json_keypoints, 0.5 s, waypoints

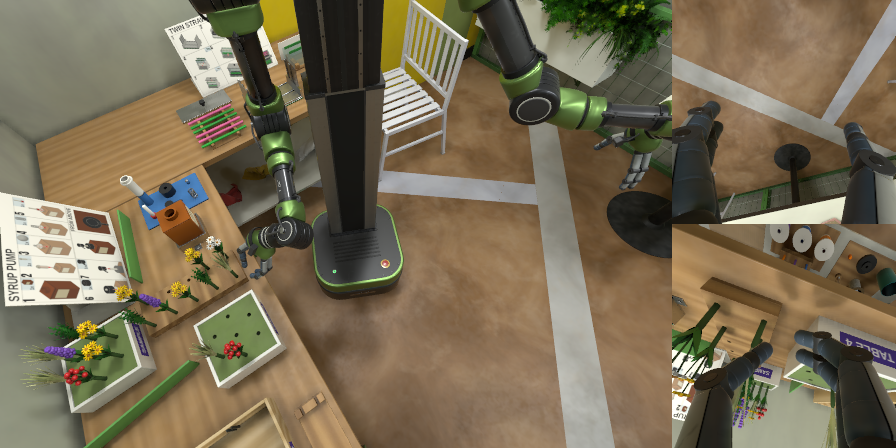R 366 -360 101, 21 -53 -82, 67 69 -27, 23, tips 0 -21 146, 12 19 147, -12 20 146. L 253 740 190, 0 0 -100, -100 0 0, 126, tips 0 75 145, 12 -74 147, -12 -74 147. Base. Camera 751 -83 942, -51 0 -86, 13 99 -8
{"right": {"points": [340.4, -296.4, 200.3, 351.3, -374.5, 107.3, 380.2, -344.8, 95.7], "thumb": [0.0, -20.7, 145.6], "index": [11.5, 19.4, 146.6], "middle": [-11.5, 19.6, 146.5]}, "left": {"points": [253.2, 740.8, 310.2, 180.0, 740.5, 190.3, 326.1, 740.5, 190.1], "thumb": [0.0, 75.2, 145.4], "index": [11.5, -74.1, 146.5], "middle": [-11.5, -74.1, 146.5]}, "base": [0.0, 0.0, 0.000]}

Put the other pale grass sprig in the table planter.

{"right": {"points": [330.3, -349.1, 179.6, 334.5, -429.1, 87.7, 365.1, -401.7, 75.3], "thumb": [0.0, -20.8, 145.6], "index": [11.5, 19.4, 146.1], "middle": [-11.5, 19.8, 146.4]}, "left": {"points": [253.6, 740.6, 310.3, 180.4, 740.4, 190.3, 326.5, 740.4, 190.2]}}
